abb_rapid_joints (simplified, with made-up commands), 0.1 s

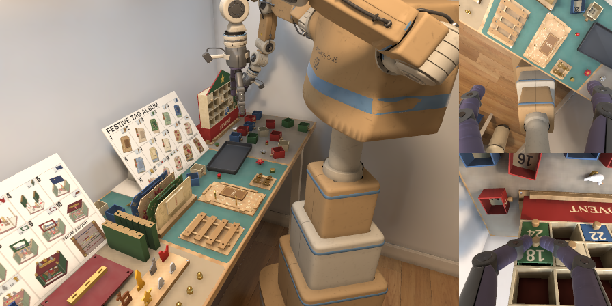R joints -44 114 -48 93 23 -10 52, 235 -705 137, 40 -27 -87, 56 83 0, 7, tips 0 -12 146, 0 12 147. L joints 123 -13 -100 75 -80 35 -91, 348 -11 380, 0 0 -100, 0 -100 0, 126, tips 0 75 146, 0 -74 147. Torso joints 624. Base. Camera 473 807 679, -10 -86 -49, -99 14 -5
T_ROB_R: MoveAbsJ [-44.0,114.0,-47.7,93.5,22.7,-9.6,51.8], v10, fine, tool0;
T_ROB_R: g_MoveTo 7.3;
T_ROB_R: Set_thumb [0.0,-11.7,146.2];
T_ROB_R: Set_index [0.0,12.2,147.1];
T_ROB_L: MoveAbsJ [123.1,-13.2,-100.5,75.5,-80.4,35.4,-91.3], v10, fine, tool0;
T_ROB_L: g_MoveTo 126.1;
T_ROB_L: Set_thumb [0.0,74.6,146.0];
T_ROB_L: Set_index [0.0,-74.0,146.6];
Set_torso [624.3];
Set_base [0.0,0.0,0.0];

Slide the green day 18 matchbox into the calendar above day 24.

T_ROB_R: MoveAbsJ [-44.1,114.0,-46.5,92.4,21.6,-8.8,52.3], v50, fine, tool0;
T_ROB_R: g_MoveTo 7.0;
T_ROB_R: Set_thumb [0.0,-12.7,146.2];
T_ROB_R: Set_index [0.0,13.2,147.1];
T_ROB_L: MoveAbsJ [123.1,-13.1,-100.4,75.6,-80.4,35.3,-91.2], v10, fine, tool0;
